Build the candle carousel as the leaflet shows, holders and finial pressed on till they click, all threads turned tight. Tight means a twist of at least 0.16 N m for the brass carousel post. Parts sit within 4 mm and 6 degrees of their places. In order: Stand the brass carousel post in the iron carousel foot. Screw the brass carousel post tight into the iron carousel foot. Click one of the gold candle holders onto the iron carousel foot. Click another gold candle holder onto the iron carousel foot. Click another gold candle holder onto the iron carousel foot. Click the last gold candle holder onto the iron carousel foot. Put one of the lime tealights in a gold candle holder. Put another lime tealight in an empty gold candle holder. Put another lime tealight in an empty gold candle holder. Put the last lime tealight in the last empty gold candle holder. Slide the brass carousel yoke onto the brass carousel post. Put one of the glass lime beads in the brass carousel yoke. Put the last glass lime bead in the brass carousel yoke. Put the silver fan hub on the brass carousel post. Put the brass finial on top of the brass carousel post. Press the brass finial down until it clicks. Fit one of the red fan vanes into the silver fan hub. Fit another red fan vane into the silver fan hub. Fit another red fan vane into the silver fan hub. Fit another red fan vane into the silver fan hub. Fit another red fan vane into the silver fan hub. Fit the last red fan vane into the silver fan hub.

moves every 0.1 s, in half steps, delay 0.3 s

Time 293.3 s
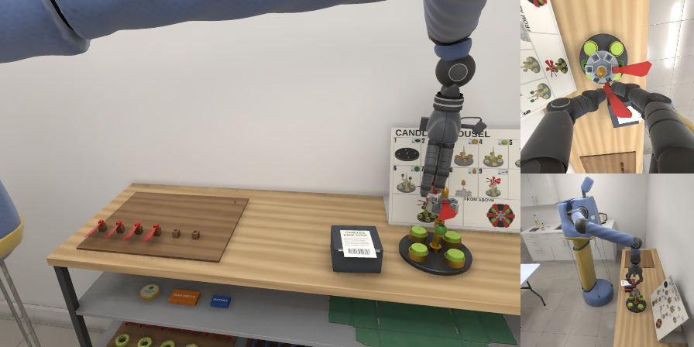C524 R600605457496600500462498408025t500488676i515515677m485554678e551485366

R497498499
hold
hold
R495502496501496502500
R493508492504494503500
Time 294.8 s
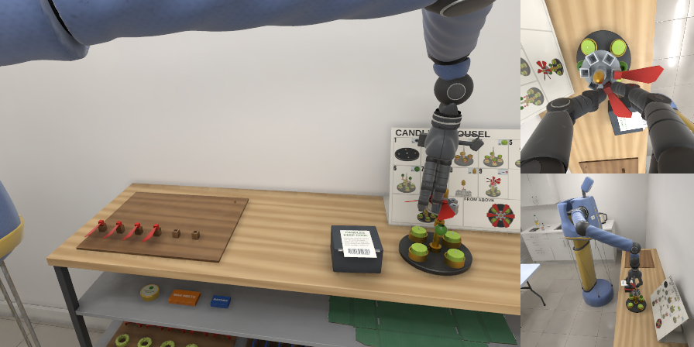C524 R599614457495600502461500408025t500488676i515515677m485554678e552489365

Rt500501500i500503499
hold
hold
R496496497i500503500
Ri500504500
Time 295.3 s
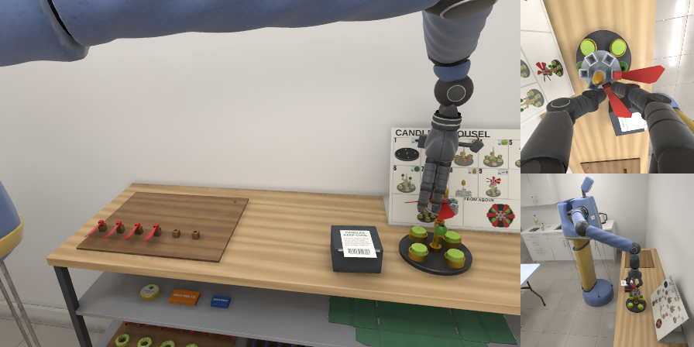C524 R599614457495600502460500408025t500488677i515517677m485554678e552489365

Rt500500501i500504501
Ri500505501
Rt500499500
hold
Rt500499499
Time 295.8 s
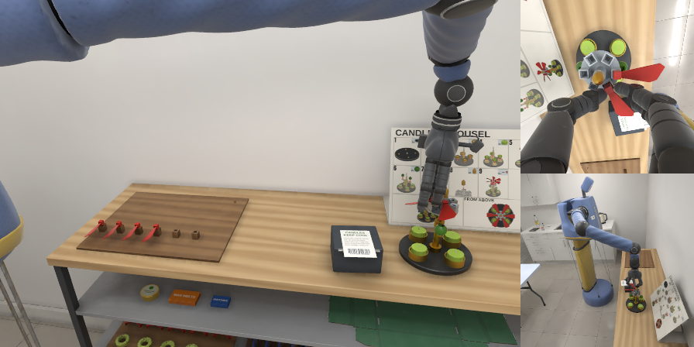C524 R599614457495600502460500408027t500488677i515522677m485554678e552489365

hold
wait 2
R497480499t500501500
R493462499
R480440502500496500500i500501500
R463432502500494500500i500501501
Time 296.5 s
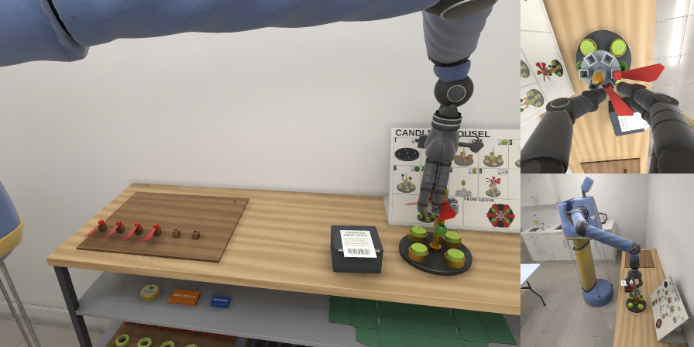C524 R599614457495600502460500408030t500487676i515525677m485554678e552488365

R428456510500488500500i500501501e500478488
R395492517500480500500i500501501e500490496
R381510520499478498500
R377514522500478500500
R379514521500476500500
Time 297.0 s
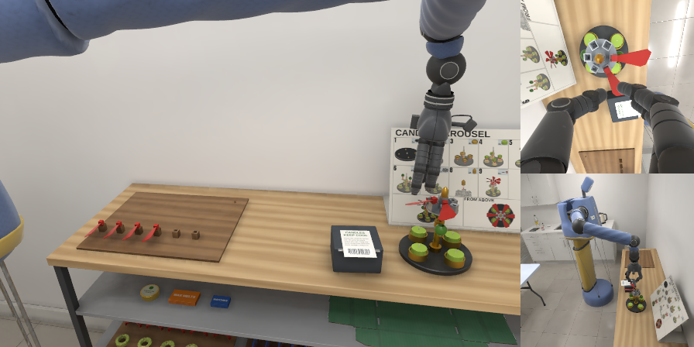C524 R588602459496600502467501406029t500488676i515526678m485554678e552482359

R380514519500476500500e498504517
R378514520501478502500e496500523
R378512520501478502500
R378512520500478500500
R379514521500478500500
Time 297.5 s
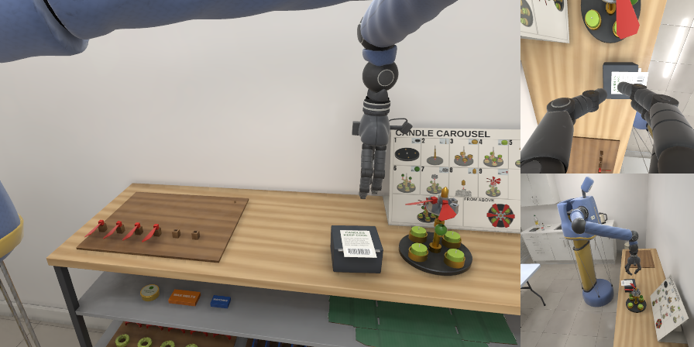C524 R556606464497600501489501401030t500488676i515526678m485554678e552482361

R381516520500478500500
R380514519500478500500e490504549
R381512520500478500500e486502558
R378512520500476500500e484506562
R380514519500478500500e482512563
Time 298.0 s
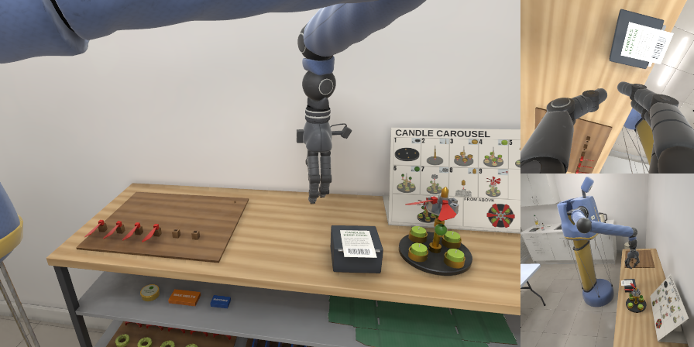C524 R523611470498600501510501400030t500488676i515526678m485554678e550483373

R378512520501478502500e478510567
R381512520500478500500e473510575
R383514519500478500500e469514577
R380514519500478500500e461514583
R380514519500478500500e456512586
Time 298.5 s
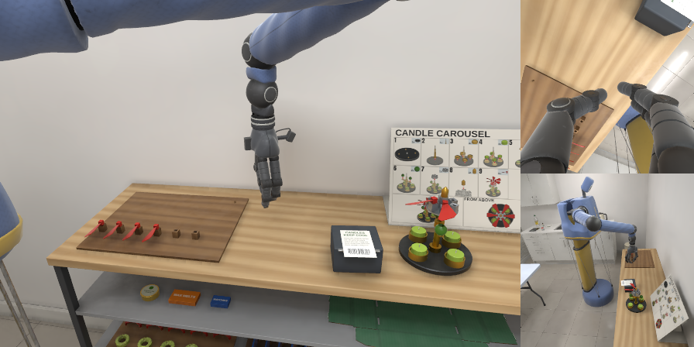C524 R491615475498600501531501405030t500488676i515526678m485554678e543484393

R381512520500478500500
R379512521500478500500
R378516520500476500500
R380514519500476500500
R382512518500478500500e430514584
